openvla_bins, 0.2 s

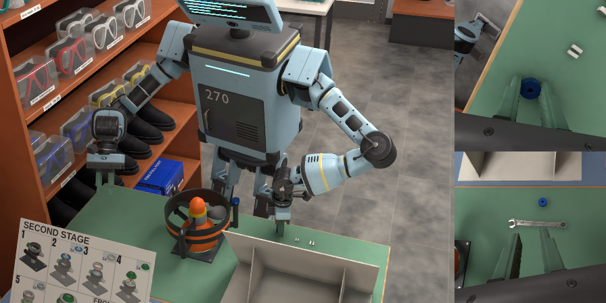R -390 128 1718, -3 100 -4, -100 -3 7, 24. L 179 267 1837, 0 83 55, -1 55 -83, 24. Base. Camera 1259, -1 -83 -56

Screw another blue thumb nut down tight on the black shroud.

128 128 128 128 128 128 56 128 128 128 128 128 128 0 128 128 128
